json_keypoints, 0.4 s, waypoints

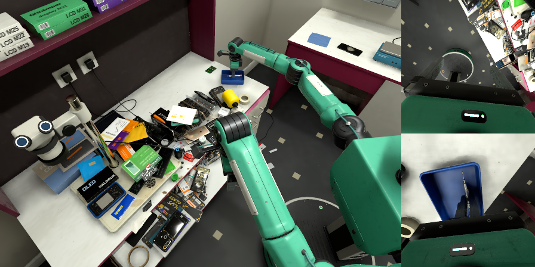R 387 -918 107, 0 0 -100, -17 -99 0, 7. L 569 -101 424, 0 0 -100, 0 -100 0, 110. Camera 663 243 1089, -3 -60 -80, -100 9 -3
{"right": {"points": [387.5, -917.4, 226.6, 389.6, -904.1, 106.6, 385.0, -931.0, 106.7]}, "left": {"points": [569.5, -101.2, 544.1, 569.3, -166.0, 424.0, 569.3, -36.0, 424.3]}}

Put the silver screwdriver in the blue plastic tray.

{"right": {"points": [387.6, -916.7, 224.4, 390.8, -897.3, 104.4, 384.1, -936.4, 104.5]}, "left": {"points": [569.1, -101.0, 544.2, 569.0, -165.9, 424.2, 569.0, -35.9, 424.3]}}
